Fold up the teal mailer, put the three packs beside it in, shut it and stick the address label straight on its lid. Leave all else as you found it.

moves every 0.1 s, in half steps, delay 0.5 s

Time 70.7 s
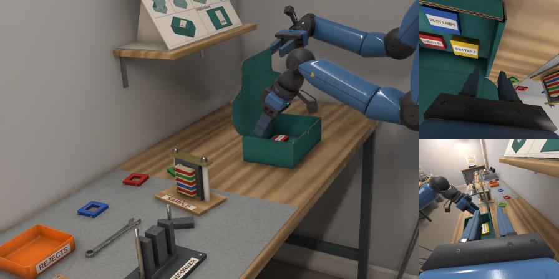C521 R546583640440521423421500562034e641581633 L529627582457586525449500414040e613595516

R485504476500490500500 L502550499
hold
R503500501
L502504499
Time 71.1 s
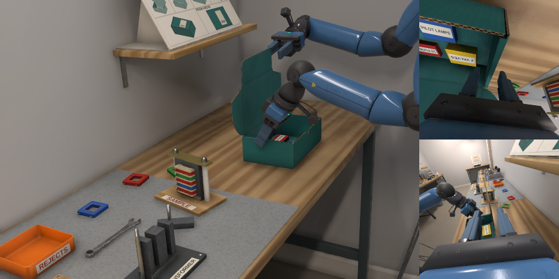C521 R543584635446521419417500555034e638579633 L529637582457587525450500413040e614595515

hold
hold
hold
R500500500502500503500
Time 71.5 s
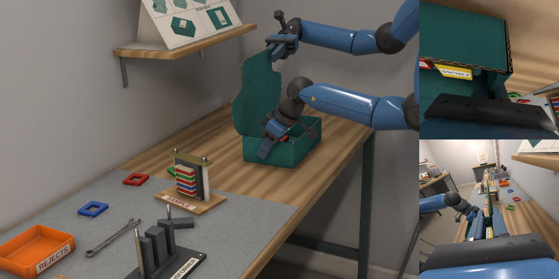C521 R540585630451521415414500550012e633576633 L529645582456586525450500413013e614595515

R507502496514500522500
R514502492523500542500
R517506490529500551500
R515508491530498552500
R514512492531500554500
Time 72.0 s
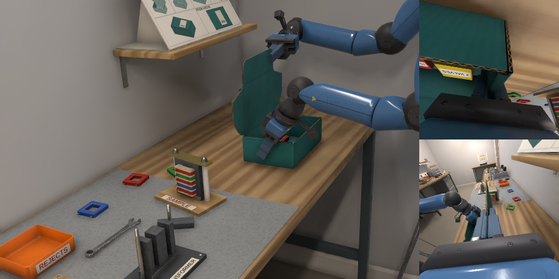C521 R540585630451521416414500550005e633577633 L529645582457586525450500413013e614595515

R514514492531500554500
R512518493531500554500
R510520494531500554500
R509522495531500554500
